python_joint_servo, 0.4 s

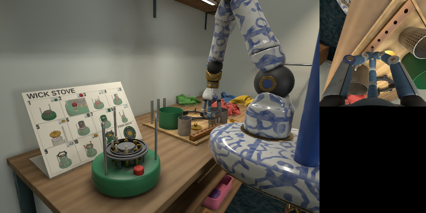R joints 8 23 -28 132 23 29 -57, 345 -182 96, 1 0 -100, 100 5 1, 3, tips 0 -10 146, 7 4 146, -9 5 146. Torso joints 574. Base. Camera -51 717 394, 60 -76 -25, -78 -63 1
arm.servo_j([0.133, 0.396, -0.492, 2.301, 0.396, 0.506, -0.993])
arm.gripper.move(0.003)
arm.move_thumb(0.000, -0.010, 0.146)
arm.move_index(0.007, 0.004, 0.146)
arm.move_middle(-0.009, 0.005, 0.146)
torso.move(0.574)
base.move(0.000, 0.000, 0.000)

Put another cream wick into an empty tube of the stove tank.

arm.servo_j([-0.155, 0.262, -0.580, 2.349, 0.256, 0.577, -0.604])
arm.gripper.move(0.000)
arm.move_thumb(0.000, -0.005, 0.143)
arm.move_index(0.000, 0.000, 0.142)
arm.move_middle(-0.002, 0.001, 0.143)
